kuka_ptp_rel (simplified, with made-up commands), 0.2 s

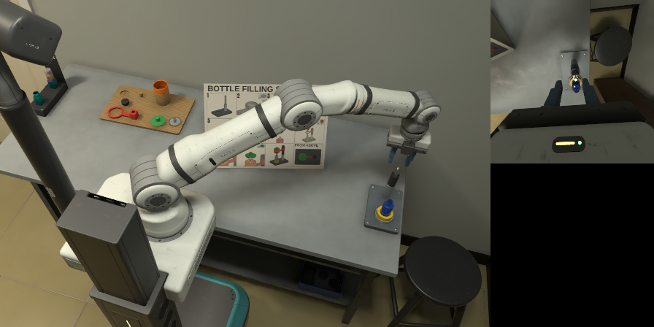R joints 57 58 53 0 69 -59, 452 -604 208, 1 0 -100, 3 -100 0, 39. Torso joints 579. Base. Camera -490 -409 1246, 59 19 -78, 31 -95 1

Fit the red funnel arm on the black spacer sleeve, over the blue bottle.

PTP_REL {A1 -1.27, A2 -5.63, A3 9.98, A4 0.02, A5 -4.36, A6 1.24}
GRIP(40.1)
